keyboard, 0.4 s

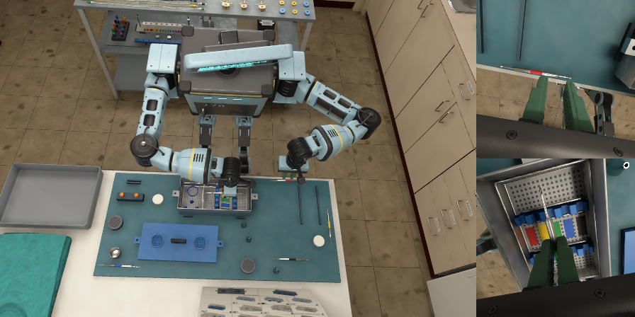R 34 1251 527, 1 100 -1, -1 -1 -100, 6. L 268 1193 582, -1 100 0, -100 -1 3, 21. Base. Camera 1358, 5 88 48, 100 -5 0

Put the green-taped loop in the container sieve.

R> d1 f9 w1 x6
